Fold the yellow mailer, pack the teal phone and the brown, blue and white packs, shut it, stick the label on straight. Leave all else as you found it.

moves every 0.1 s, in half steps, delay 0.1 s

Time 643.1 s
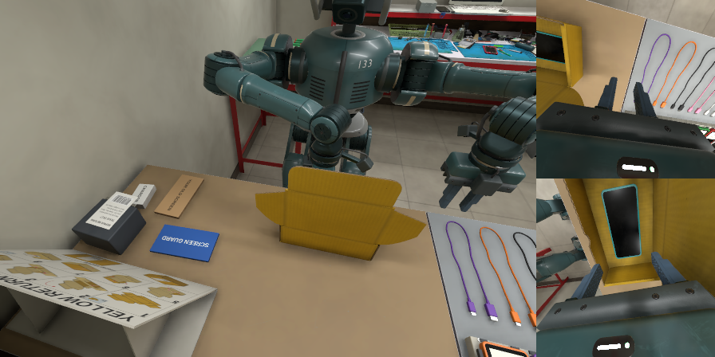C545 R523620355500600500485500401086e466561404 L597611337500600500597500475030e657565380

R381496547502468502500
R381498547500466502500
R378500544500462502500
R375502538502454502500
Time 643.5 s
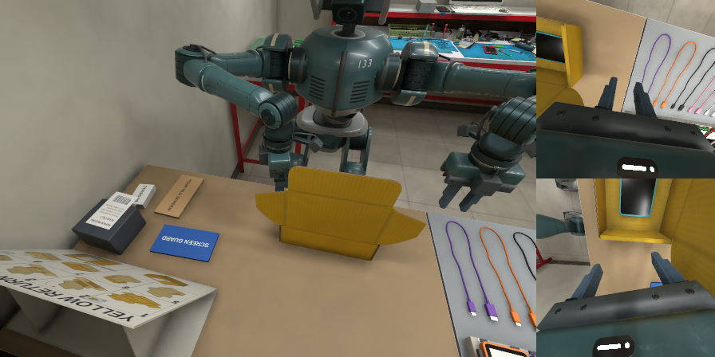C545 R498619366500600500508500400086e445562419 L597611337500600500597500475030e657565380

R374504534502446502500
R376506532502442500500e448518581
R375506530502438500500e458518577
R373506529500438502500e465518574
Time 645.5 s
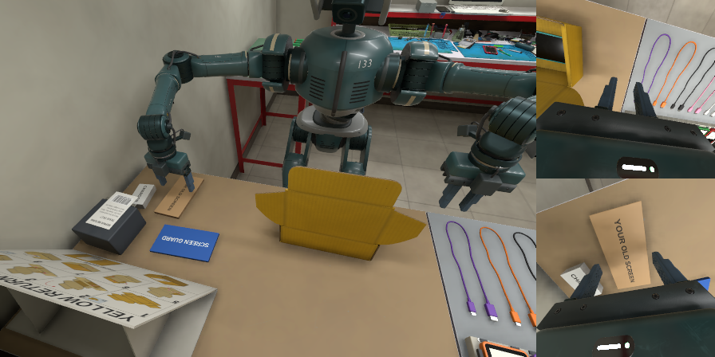C545 R424641384500600500596500471093e423578459 L597611337500600500597500475030e657566380

R502540498
R500530500
R500522500
R500512500
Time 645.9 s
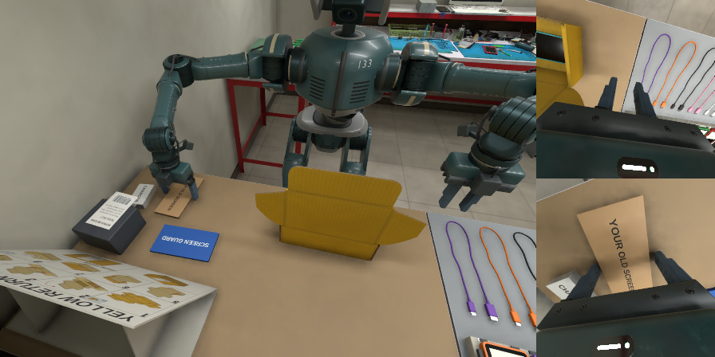C545 R424649383500600500596500471097e423581457 L597611337500600500597500475030e657566380

hold
hold
hold
hold
R500500500500500502497
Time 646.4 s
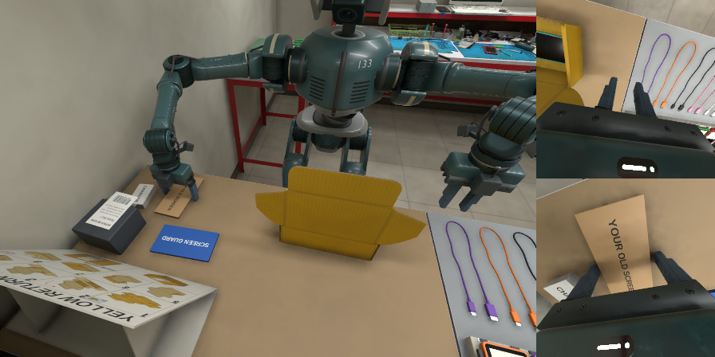C545 R424650383500600500596499471097e423581457 L597611337500600500597500475030e657566380

R500498500
R498498500500500500497
hold
R500500500500500500497
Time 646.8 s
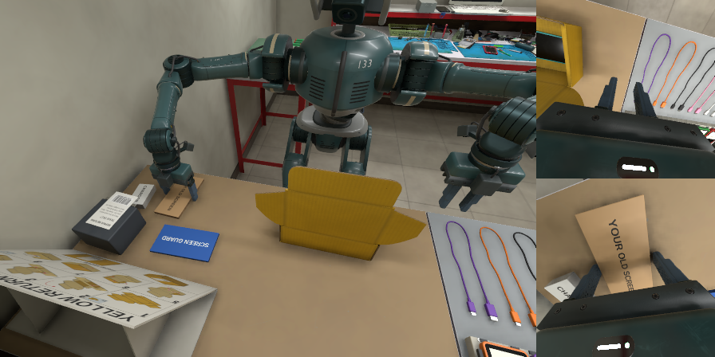C545 R424650383500600500596500471091e424581457 L597611337500600500597500475030e657566380

hold
R500500500500500500497
hold
R500500500500500500497
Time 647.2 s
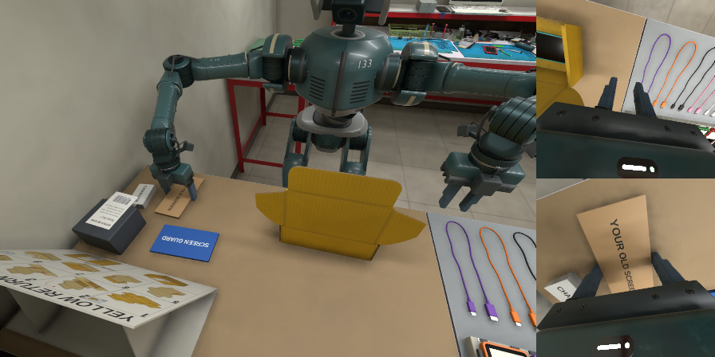C545 R424650383500600500596500471085e423581457 L597611337500600500597500475030e657566380

hold
hold
R500446498
R504394497500502500500e501468504
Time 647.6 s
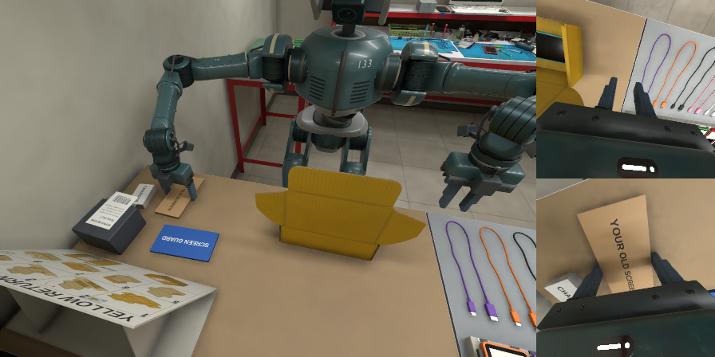C545 R424649383500600500596500471083e423581457 L597611337500600500597500475030e657566380

R527372491500514500500e502458502
R554390485500528500500
R587428477500546500500
R613464474500560500500
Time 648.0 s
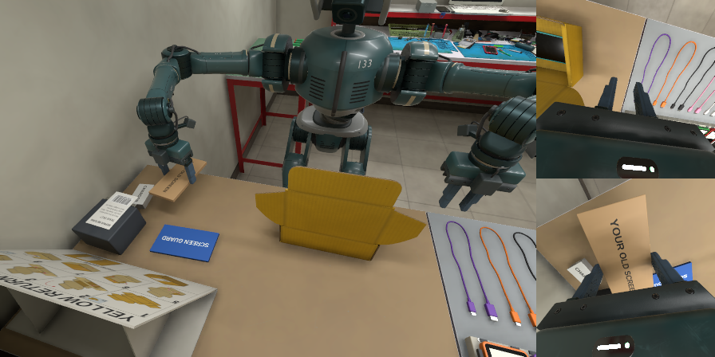C545 R432625381500600499591500458083e424574457 L597610337500600500597500475030e657565380

R627484471500566500500
R628490469500568500500
R628490469500568498500e529476429
R626490469498568498500e535472428
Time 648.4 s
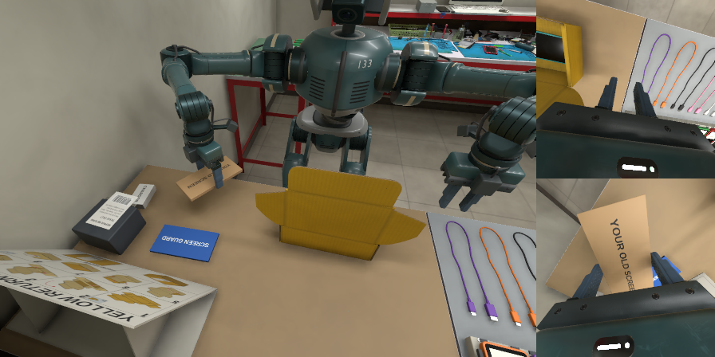C545 R458622375499600500562501422083e427571446 L597611337500600500597500475030e657566380

R626488469498568498500e542474425
R629490471500566498500e550478421
R628492467500562498500e561478417
R628494465500556500500e572476417
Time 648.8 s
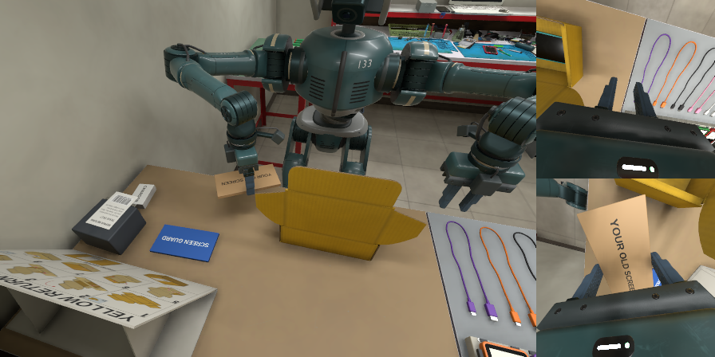C545 R484620369500600500520500402083e436565430 L597611337500600500597500475030e657566380

R629498463500548500500
R629502461498542498500
R627508459498536498500
R624512456500530498500
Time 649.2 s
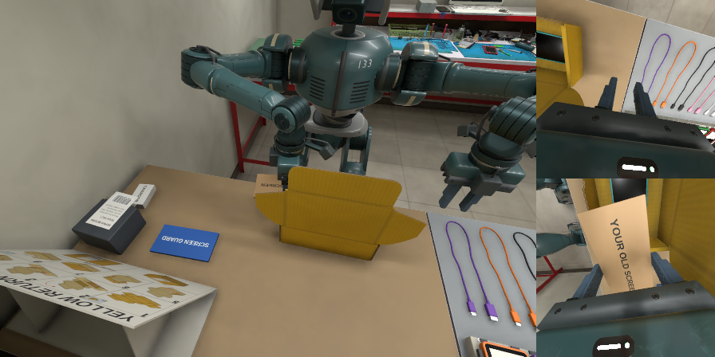C545 R511620361500600500486500401083e452562413 L597611337500600500597500475030e657566380

R623518452500520498500
R613524452
R569518468498502500500
R524508487
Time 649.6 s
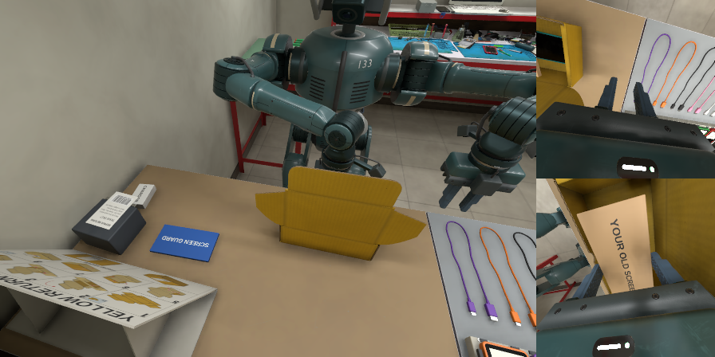C545 R535624352500600501475501403083e474564399 L597611337500600500597500475030e657566380

hold
hold
hold
hold
hold
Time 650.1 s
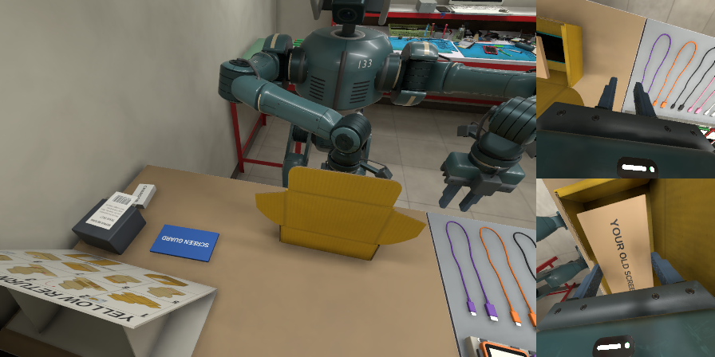C545 R536624351500600500474500403083e478565398 L597611337500600500597500475030e657566380

R500534498
R500570498e503528493
R500590498
R500584498
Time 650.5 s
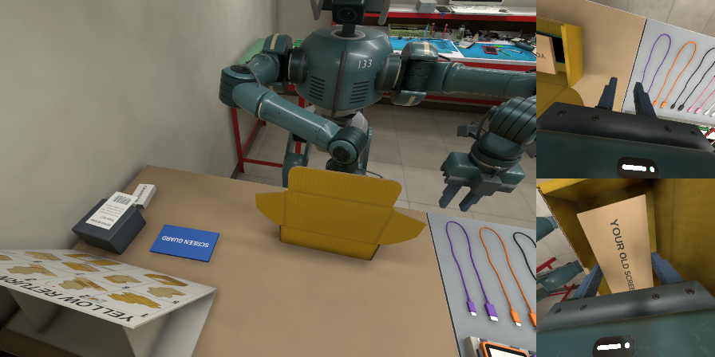C545 R536633351500600500474500403083e478568397 L597611337500600500597500475030e657566380

R500564500
R498540500
R500520498
R500512498
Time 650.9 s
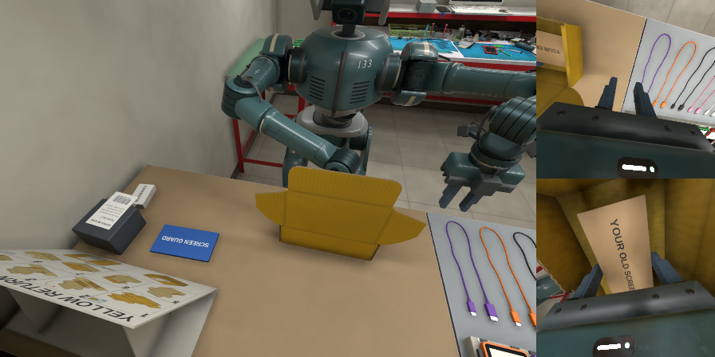C545 R536645351500600500474500403083e478574396 L597611337500600500597500475030e657566380

R500506500
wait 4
R500502500500500500510
R500500500
R500496500
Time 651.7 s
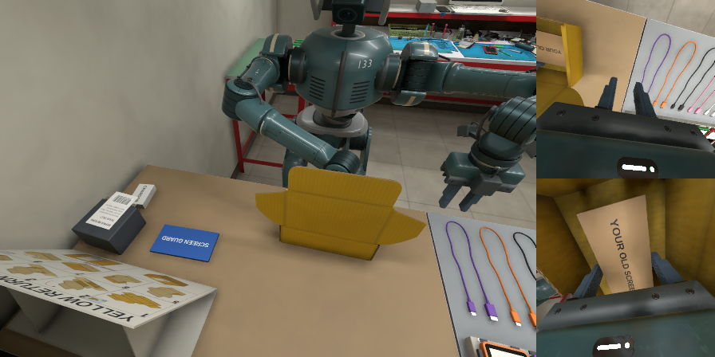C545 R536646350500600500474500403087e479575396 L597611337500600500597500475030e657566380

R500482500
R498438500
R494394501
R471378508
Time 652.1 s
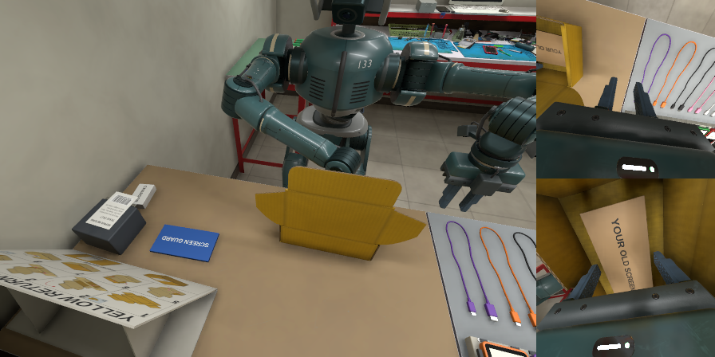C545 R536641350500600500474500403093e478573397 L597611337500600500597500475030e657566380

R443396519
R408436532
R386472540
R372492545e395492567
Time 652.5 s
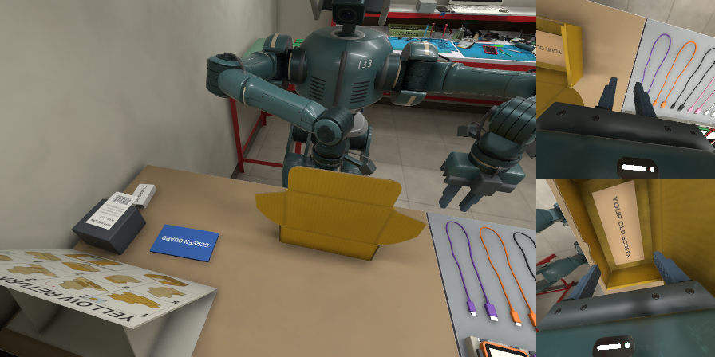C545 R525620354500600500475500403093e467562403 L597611337500600500597500475030e657566380

R370498545e400496574
R371498547e408502581
R370498545e416510583
R370498545502498502500e425512588
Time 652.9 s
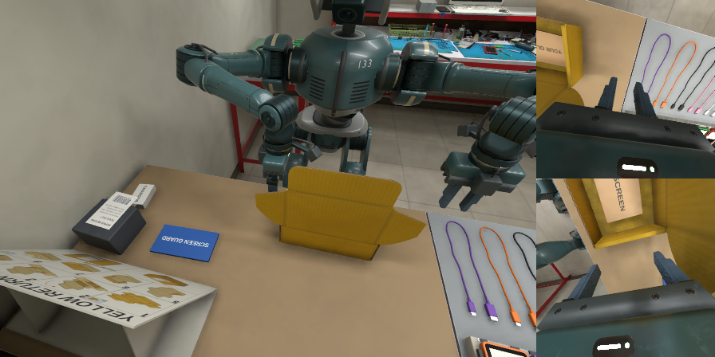C545 R498619364500600499475499403093e446561418 L597611337500600500597500475030e657566380

R371498537e439512583
R372502504
R377504467500498502500
R389510434
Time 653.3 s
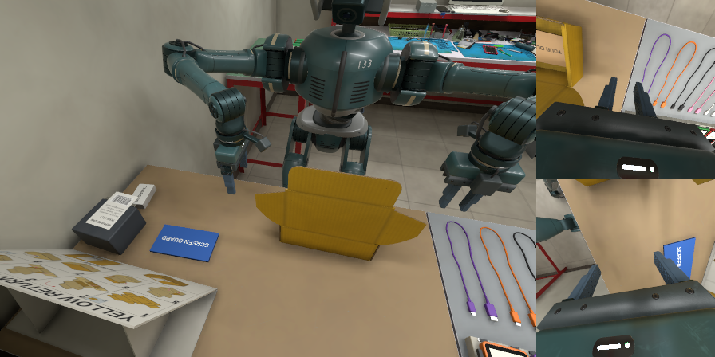C545 R471618370500600500476500403093e433564435 L597610337500600500597500475030e657566380

R400510413500496502500
R406514404
R412518405500496502500
R428538420
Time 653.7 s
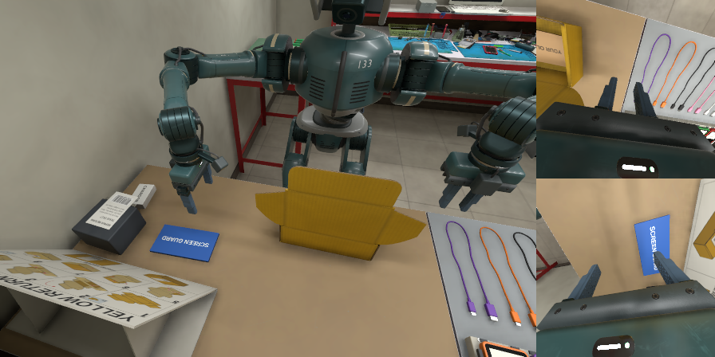C545 R450620354500600500478500402093e436568428 L597611337500600500597500475030e657566380

R448560441
R471580465498498502500
R491586483
R501562496
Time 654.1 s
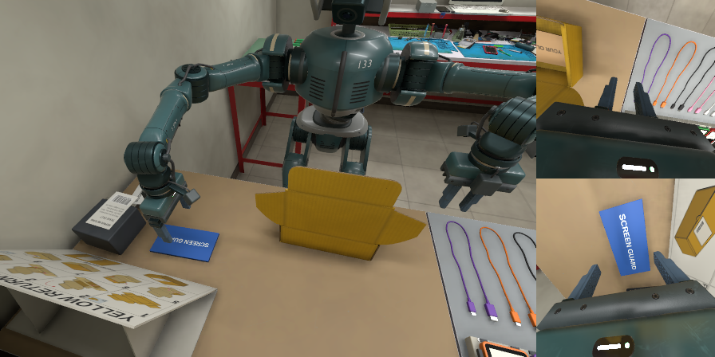C545 R438631342500600500479501402093e445575417 L597611337500600500597500475030e657566380

hold
hold
hold
hold
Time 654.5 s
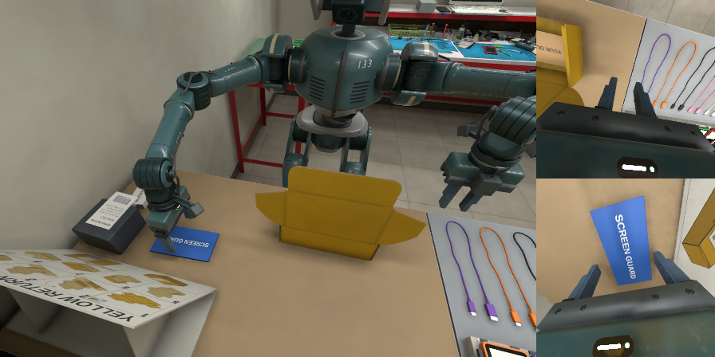C545 R438639341500600500480500402093e445578416 L597611337500600500597500475030e657566380

R505522495500500500506
R508540490
R509546492
R503536495
